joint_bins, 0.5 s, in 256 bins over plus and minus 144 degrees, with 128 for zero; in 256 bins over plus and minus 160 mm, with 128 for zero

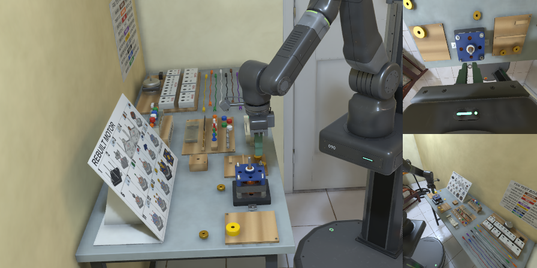R joints 6 33 95 -1 53 41, 499 -112 158, -1 -1 -100, -72 -69 1, 11. Torso joints 492. Base. Camera 1355 616 826, -58 -66 -47, -71 70 -9

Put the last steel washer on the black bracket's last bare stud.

125 131 128 128 125 131 16 128 128 128 128
